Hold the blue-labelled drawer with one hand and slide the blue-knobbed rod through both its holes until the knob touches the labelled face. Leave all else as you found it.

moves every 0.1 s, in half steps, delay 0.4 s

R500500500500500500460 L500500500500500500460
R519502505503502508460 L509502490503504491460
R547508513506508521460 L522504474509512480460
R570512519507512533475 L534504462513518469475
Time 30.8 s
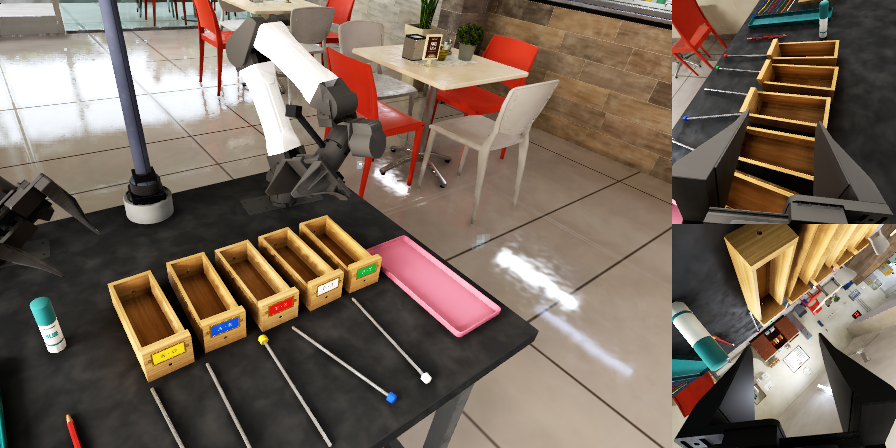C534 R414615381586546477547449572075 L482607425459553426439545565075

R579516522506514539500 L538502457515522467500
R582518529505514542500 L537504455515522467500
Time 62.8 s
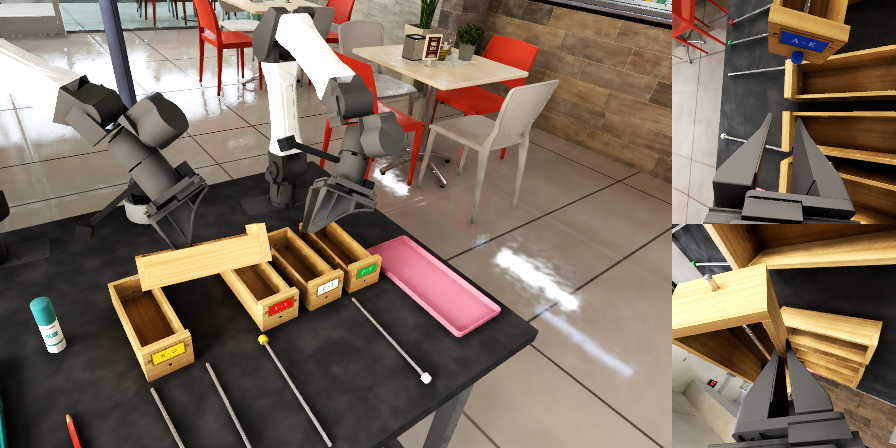C534 R452617386564574481458555573006 L500610405484573434468559574028

hold
R520484501504514489500
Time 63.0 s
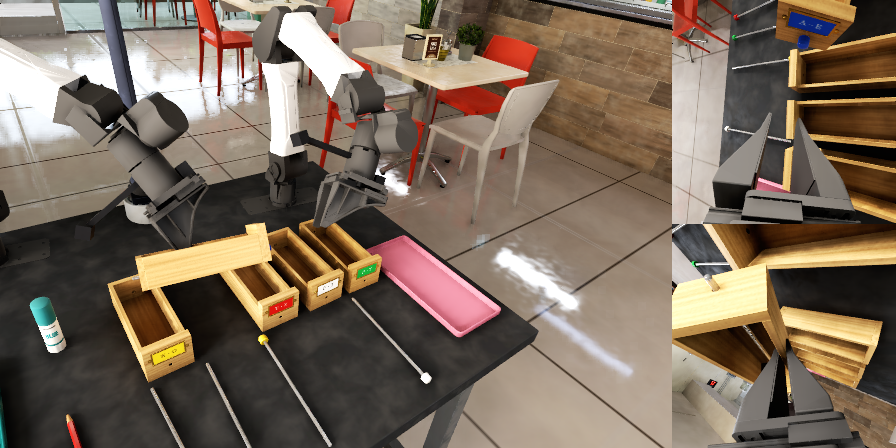C534 R452617386564574481458555573006 L503609407484573434468559574028

R523486504510528488500
R521488505513538490500
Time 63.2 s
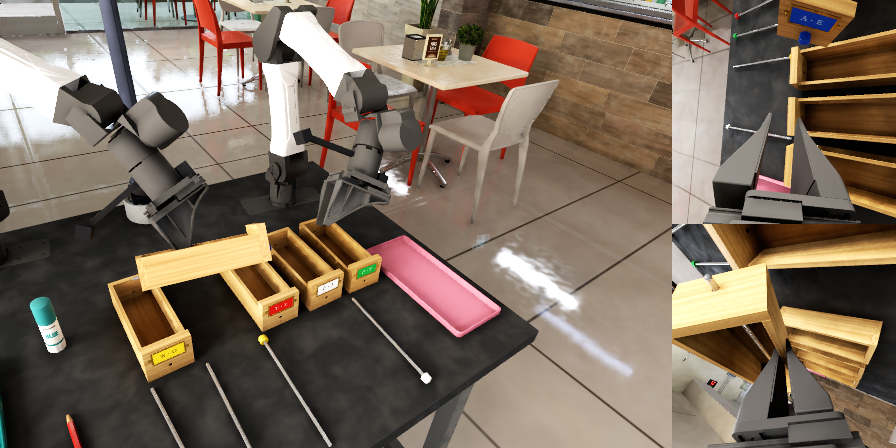C534 R452617386564574481458555573006 L504609407484573434468559574028

R517492505513538492500
R515492506515538491500
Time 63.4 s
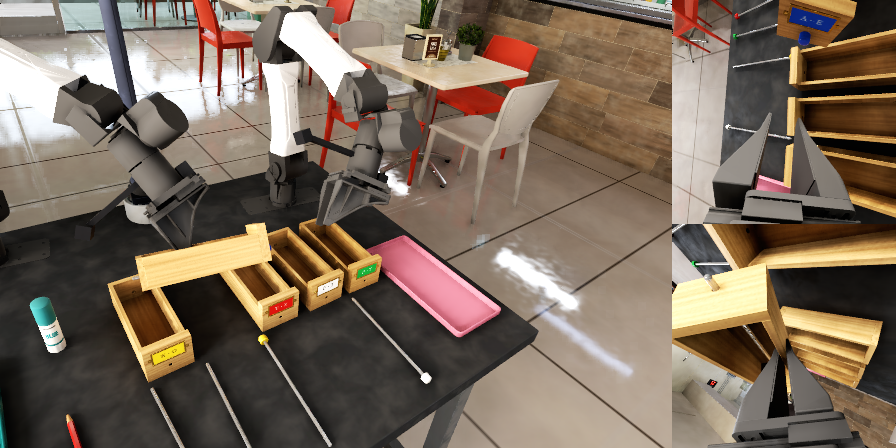C534 R453616387564574480460554574006 L504609407484573434468559574028

R513492506515540491500
R513492506515540491500
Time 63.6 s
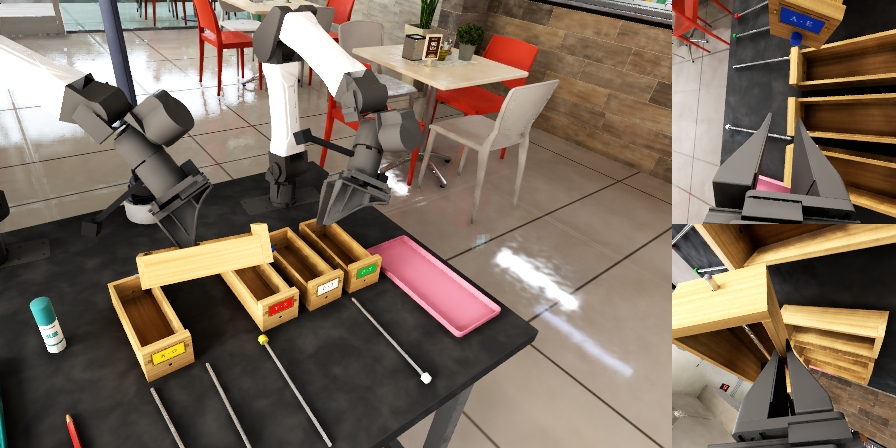C534 R454616388562574476470551581006 L504609407484573434468559574028

R513494506515540493500
R513496506515540493500
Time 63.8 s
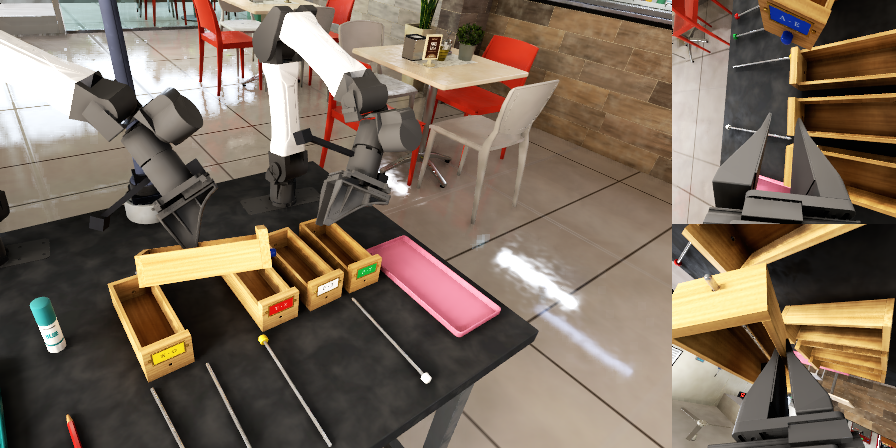C534 R454617389560576473480546586006 L504609407484573434468559574028

R515496506515542493500
R513496506513540494500
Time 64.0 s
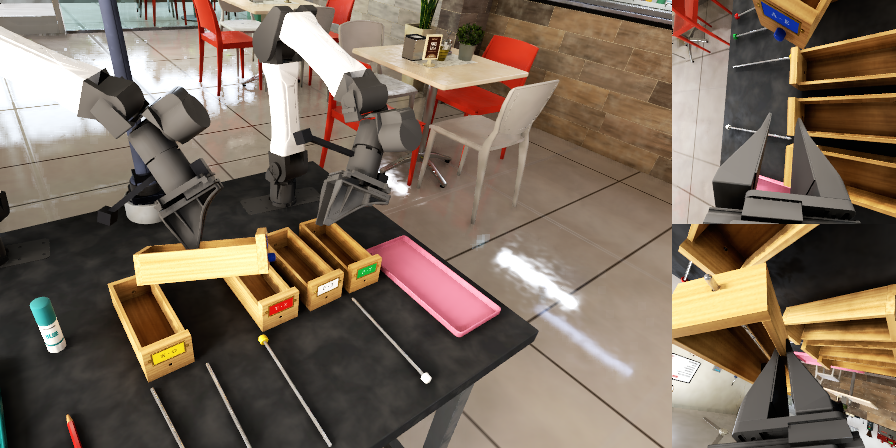C534 R454617390557577470492541591006 L504609407484573434468559574028

R513494504513540494500
R511494504515540493500
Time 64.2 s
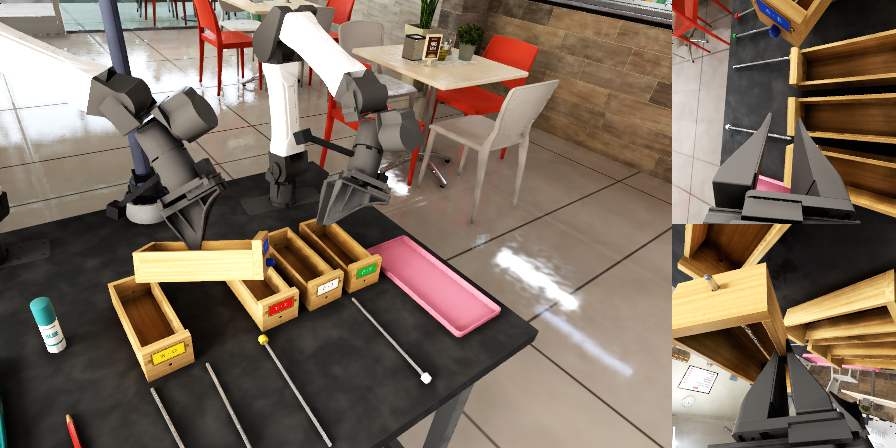C534 R455617391553578468504536593006 L504609407484573434468559574028

R511494506515540493500
R511496508513540494500
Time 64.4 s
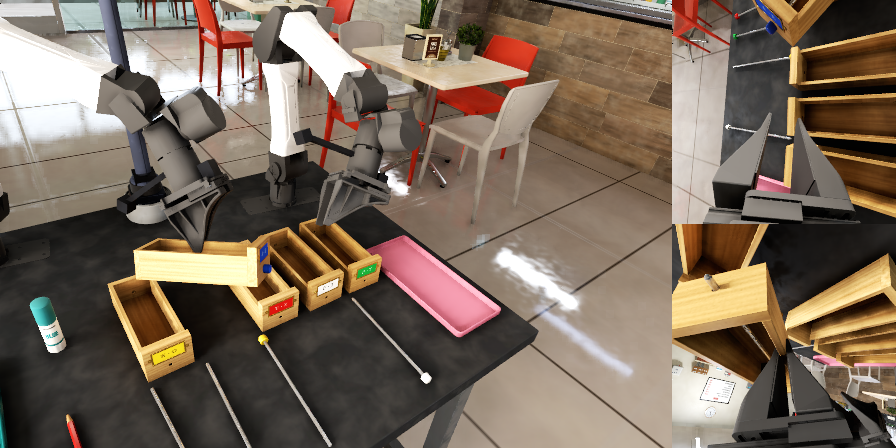C534 R456617392549580465516531594006 L504609407484573434468559574028

R511496506513540496500
R509498507513540496500
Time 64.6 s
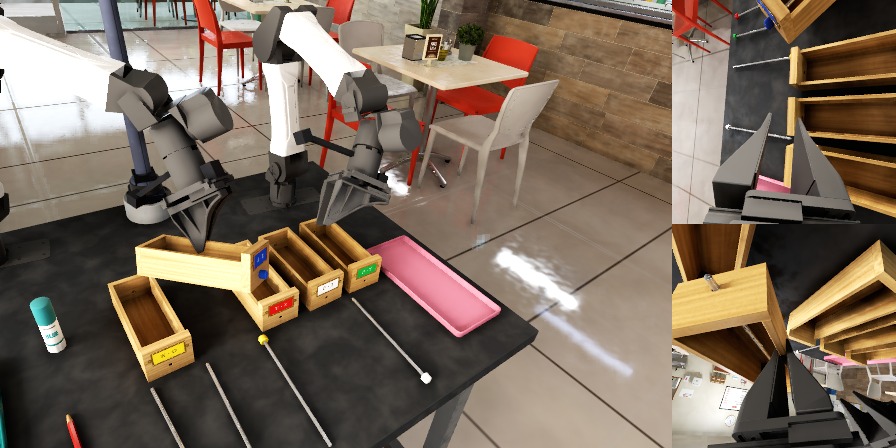C534 R456617392545582464528525592006 L504609407484573434468559574028

R509498507513540496500
R509502507515540495500
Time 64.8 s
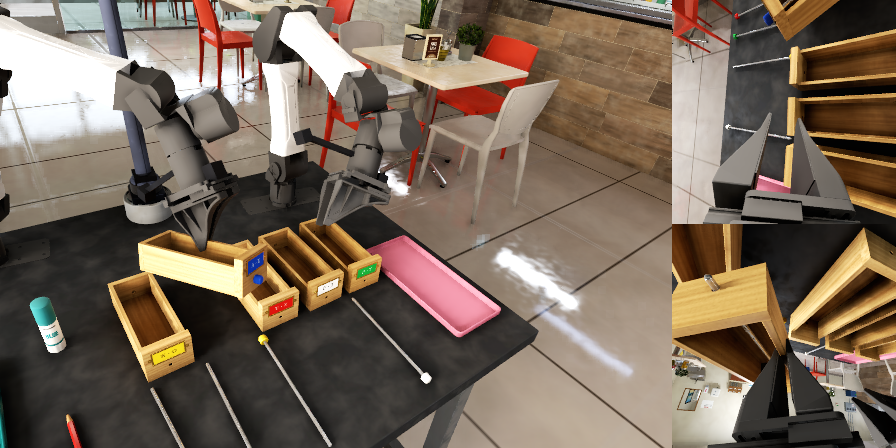C534 R456618394541583463540520589006 L504609407484573434468559574028

R509508507515540495500
R509518507515540495500
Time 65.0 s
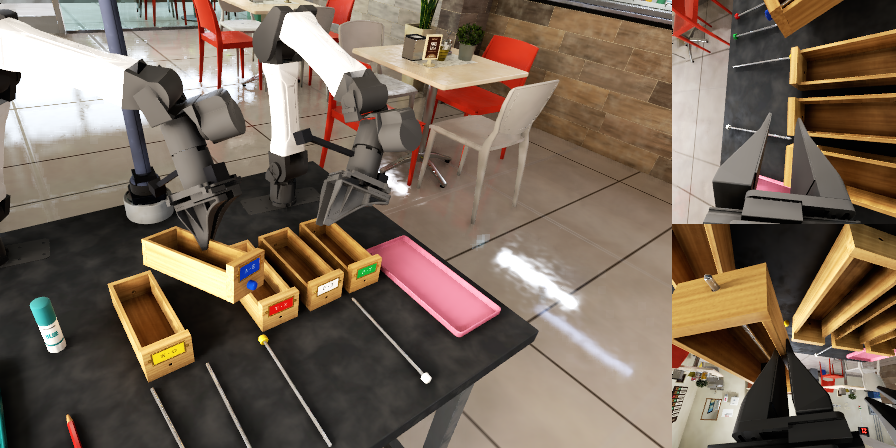C534 R457618395537585463551515585006 L504609407484573434468559574028

R509530507513538496500
R507548503510528496500
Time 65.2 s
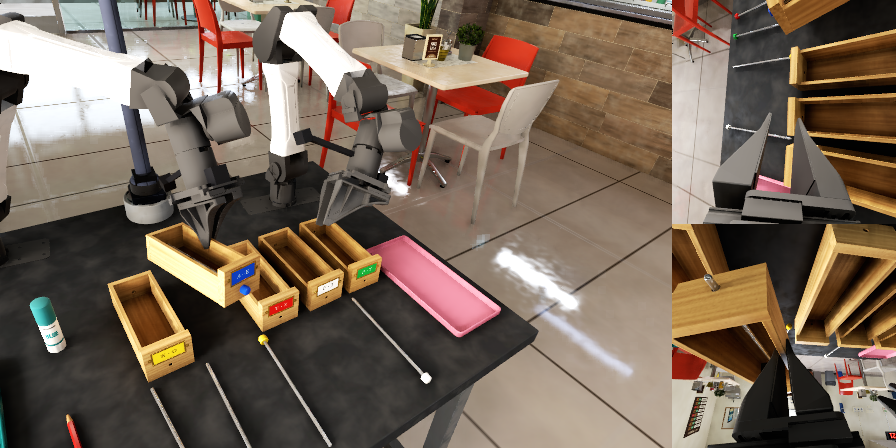C534 R457618396532587463562510578006 L504609407484573434468559574028

R502560498504516497500
R501564494
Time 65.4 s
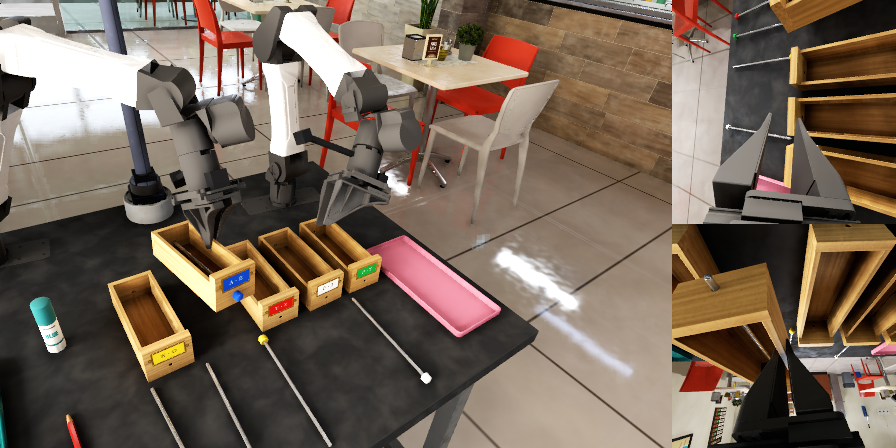C534 R458620397528589465571505570006 L504609407484573434468559574028

R503562493
R505556493
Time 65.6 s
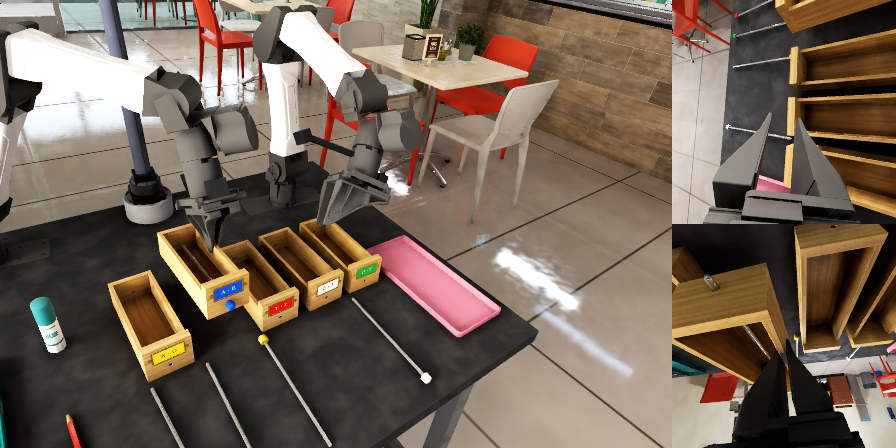C534 R458624398525591466578502562006 L504609407484573434468559574028

R505546493
R505526493
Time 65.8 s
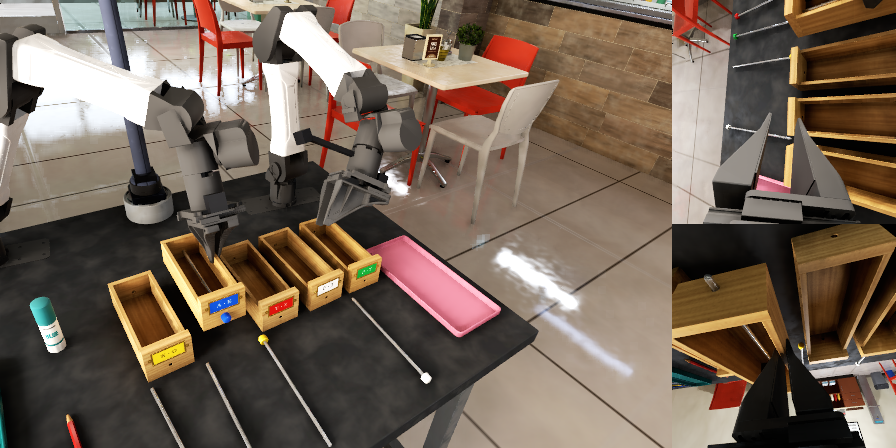C534 R458631398524591466580501560006 L504609407484573434468559574028

R503510495
hold
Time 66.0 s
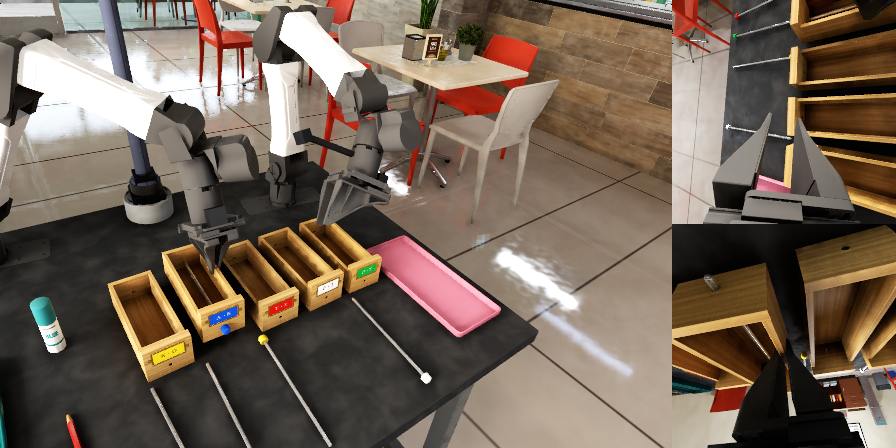C534 R458636398524591466580501560006 L504609407484573434468559574028

hold
R503502495498500500514
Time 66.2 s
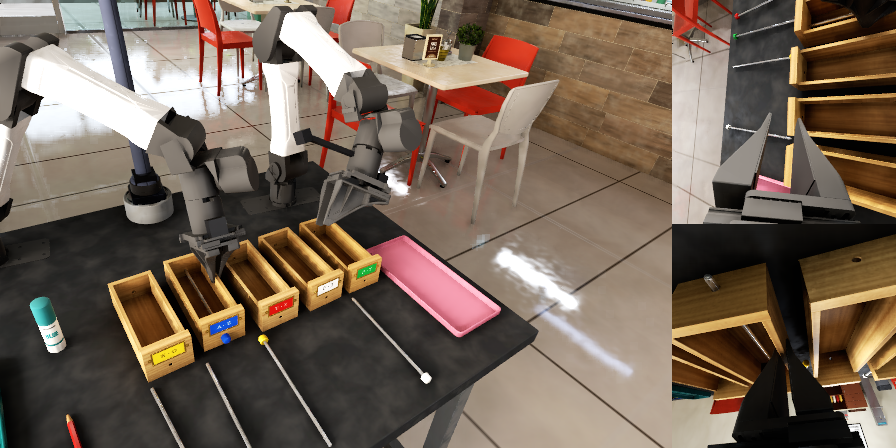C534 R458639397524591466580501560006 L504609407484573434468559574028

hold
hold
hold
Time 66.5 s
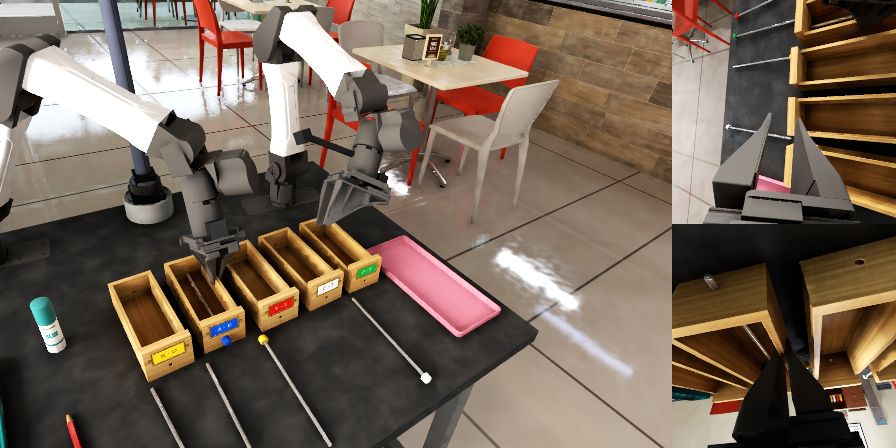C534 R458639397525591466580501560006 L504609407484573434468559574028

R502490498
R500470498
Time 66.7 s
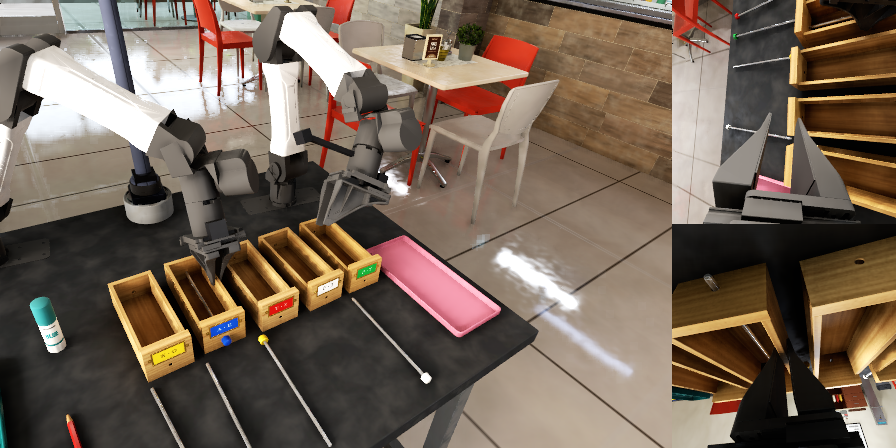C534 R458640397524591466580501560020 L504609407484573434468559574028

R498452500
R496438501498500498500
R491432510493502495500
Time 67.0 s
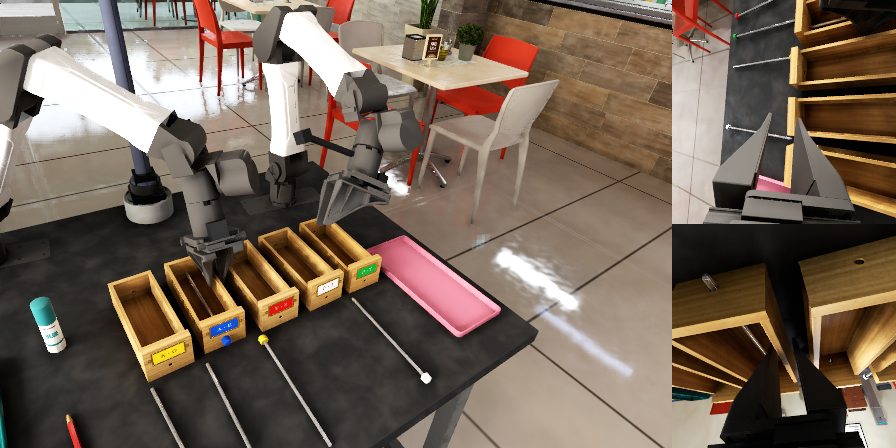C534 R458639397524591466580501560020 L504609407484573434468559574028

R484432527486502490500
R474438541479500485530
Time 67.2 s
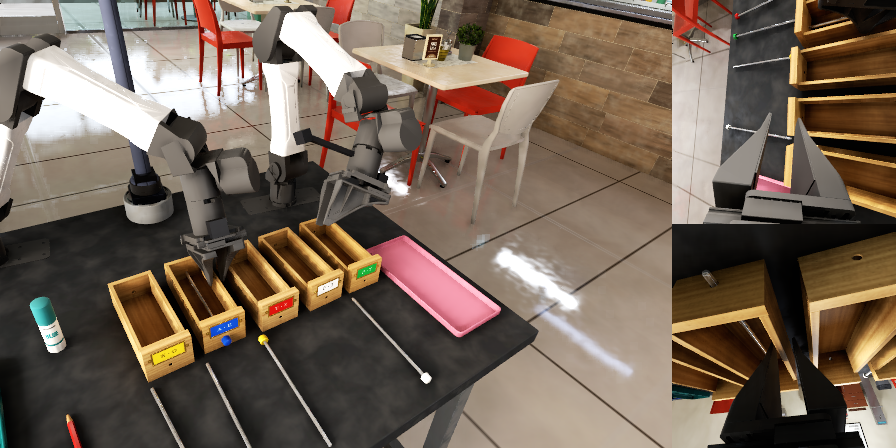C534 R458637397525591466580501560020 L504609407484573434468559574028

R469446546475500482500
R467454544475500484500
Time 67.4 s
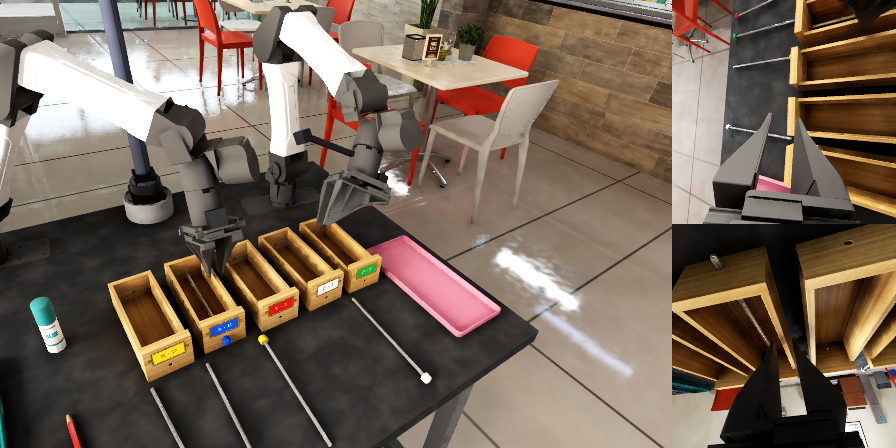C534 R458631397525590465580501560020 L504609407484573434468559574028

R474462539477500485500
R480472528484500490500
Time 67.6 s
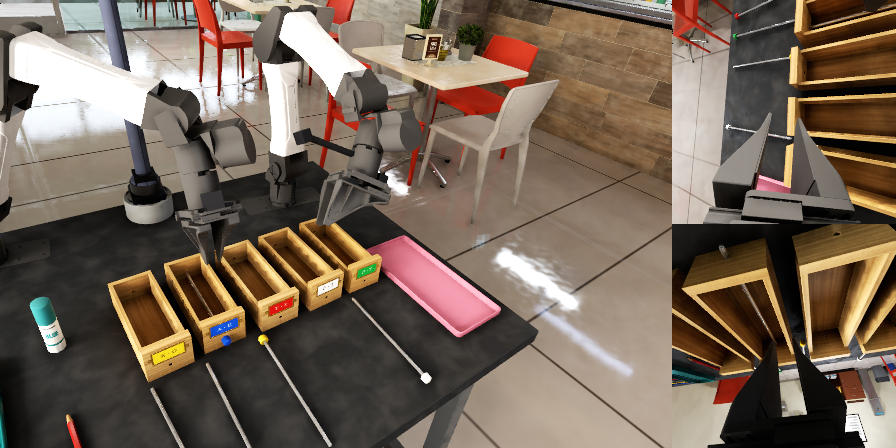C534 R457624401528587460580501560020 L504609407484573434468559574028

R488486514
hold
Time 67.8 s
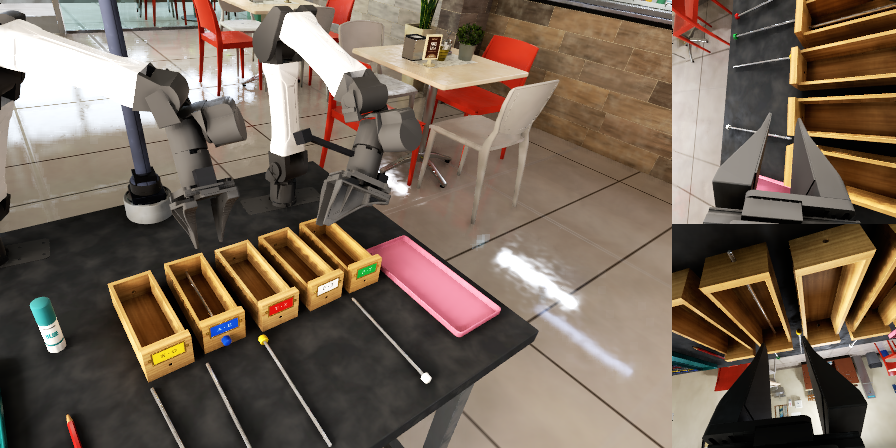C534 R453620405533582453580501560050 L504609407484573434468559574028

hold
hold
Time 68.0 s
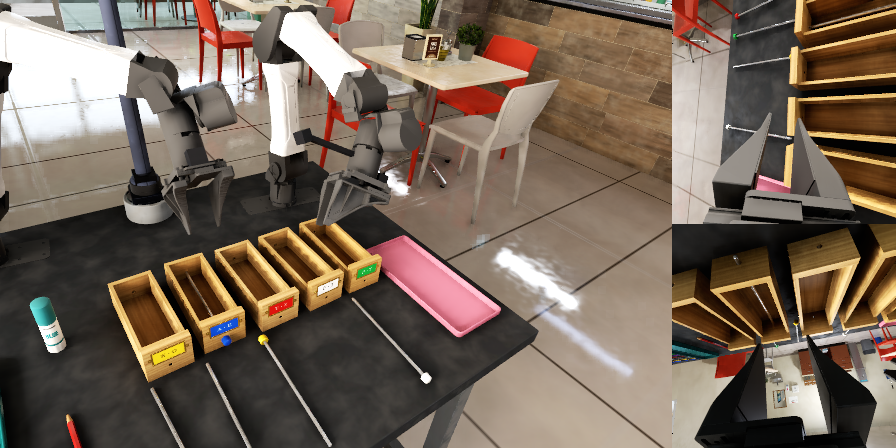C534 R451616408537577448580502560050 L504609407484573434468559574028

hold
hold
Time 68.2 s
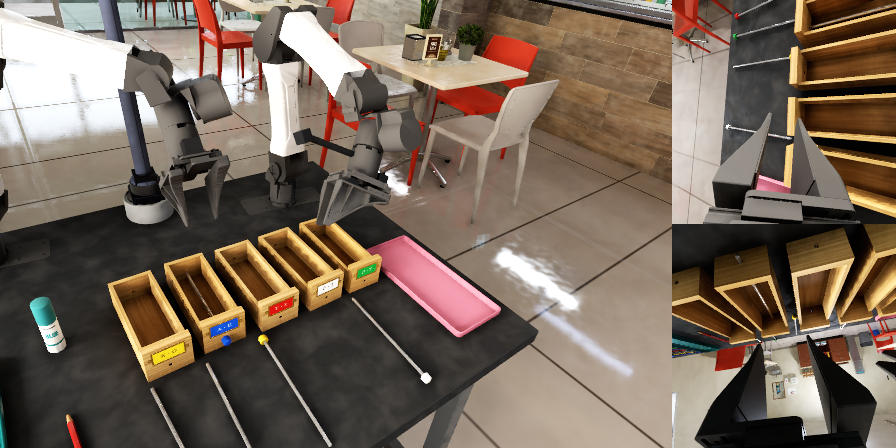C534 R450615410538576447580502560050 L504609407484573434468559574028

hold
hold
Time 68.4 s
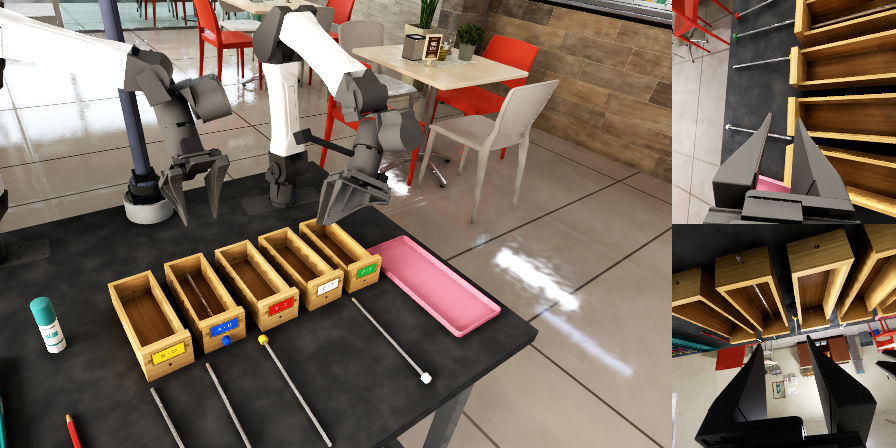C534 R450615410538576447580502560050 L504609407484573434468559574028

hold
hold
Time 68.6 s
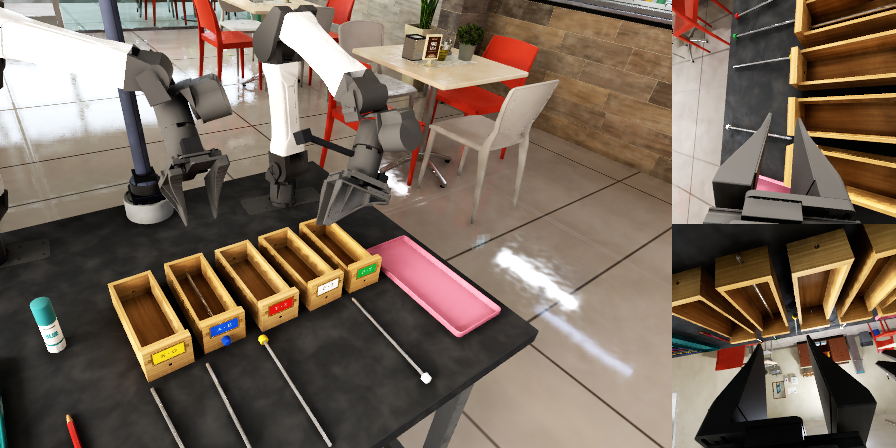C534 R450615410538576447580502560050 L504609407484573434468559574028

hold
hold
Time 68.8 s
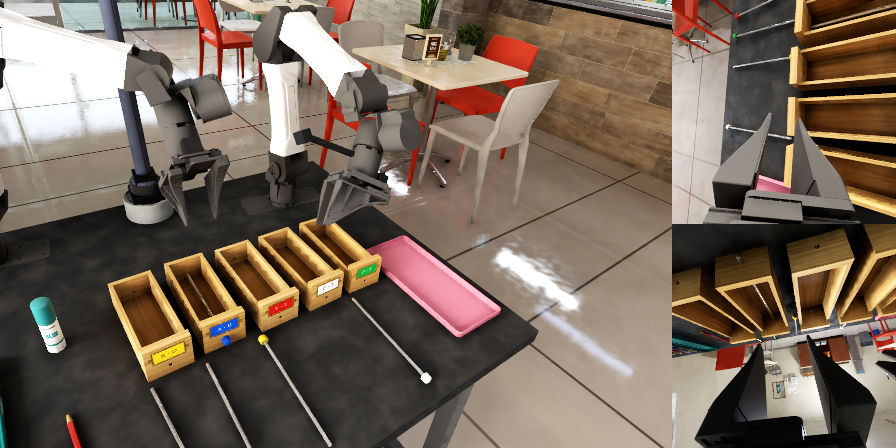C534 R450615410538576447580502560050 L504609407484573434468559574028

hold
hold
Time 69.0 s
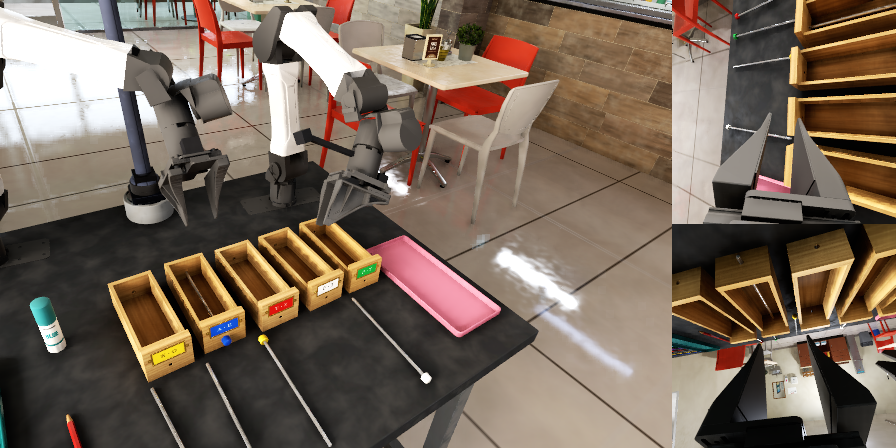C534 R450615410538576447580502560050 L504609407484573434468559574028

done
